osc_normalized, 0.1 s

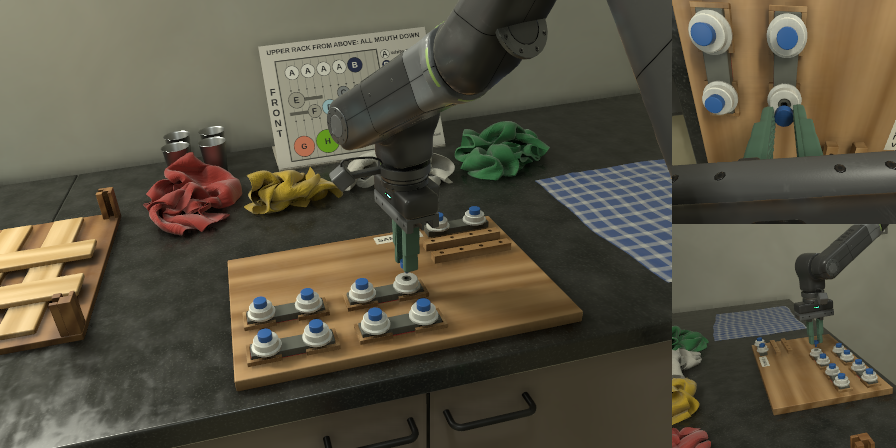R 589 270 939, 0 0 -100, 94 35 0, 17. Base. Camera -99 319 1375, 88 6 -48, 3 -100 -8

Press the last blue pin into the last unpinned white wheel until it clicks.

[0.000, 0.000, -0.019, 0.000, 0.000, 0.000, 0.99, 0.000, 0.000, 0.000]
